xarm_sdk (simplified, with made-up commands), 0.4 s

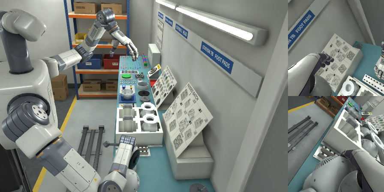R 447 0 102, 3 6 -100, 34 94 6, 96, tips 15 -19 119, 21 113 120, 4 115 121, -13 113 118, -28 105 102. L 490 193 602, 0 0 -100, -71 71 0, 96, tips 15 21 118, 21 -115 119, 4 -115 120, -12 -115 116, -28 -113 96. Base. Camera 204 -817 929, 34 82 -47, 93 -36 4
right.set_servo_cartesian([446.9, -0.4, 101.6, 176.4, 0.3, 160.2])
right.set_gripper_position(850)
right.move_thumb(15.1, -19.2, 118.9)
right.move_index(21.4, 112.6, 120.2)
right.move_middle(3.7, 114.7, 120.6)
right.move_ring(-12.8, 112.5, 118.1)
right.move_little(-28.2, 104.7, 101.7)
left.set_servo_cartesian([490.4, 193.2, 601.9, 179.9, -0.1, -134.9])
left.set_gripper_position(850)
left.move_thumb(14.9, 21.1, 118.2)
left.move_index(20.8, -114.9, 118.5)
left.move_middle(4.4, -115.3, 119.9)
left.move_ring(-12.1, -115.4, 116.3)
left.move_little(-27.8, -112.5, 96.3)
base.move(0.0, 0.0, 0.0)

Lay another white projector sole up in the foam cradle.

right.set_servo_cartesian([446.0, -2.5, 127.4, 176.9, 0.2, 160.1])
right.move_thumb(15.1, -0.4, 123.8)
right.move_index(20.9, 97.7, 124.8)
right.move_middle(4.4, 104.9, 123.2)
right.move_ring(-11.8, 109.6, 119.1)
right.move_little(-28.3, 103.8, 102.4)
left.set_servo_cartesian([490.6, 192.8, 601.9, 179.9, -0.1, -134.9])
left.move_thumb(15.5, 21.4, 118.0)
left.move_index(20.8, -114.8, 118.6)
left.move_ring(-12.0, -115.4, 116.3)
left.move_little(-27.8, -112.7, 96.7)
base.move(0.0, 0.1, 0.0)
